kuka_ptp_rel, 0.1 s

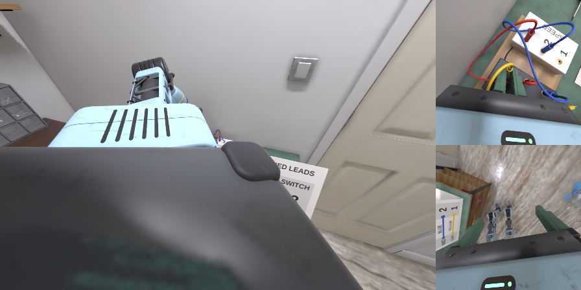R joints -15 147 45 116 -49 70 -124, 390 -186 361, 0 0 -100, 0 -100 0, 110. L joints 10 103 -73 66 -145 -51 -128, 220 752 75, 58 -17 -80, -28 -96 0, 10. Torso joints 481. Base. Head 72 42. Camera 86 80 609, 23 71 -67, 95 -31 0

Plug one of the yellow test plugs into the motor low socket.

R: PTP_REL {A1 -0.03, A2 0.05, A3 0.01, A4 -0.04, A5 0.01, A6 0.00, A7 0.00}
L: PTP_REL {A1 -0.14, A2 -0.15, A3 0.26, A4 -0.15, A5 -0.33, A6 0.15, A7 0.26}
L: GRIP(0.0)
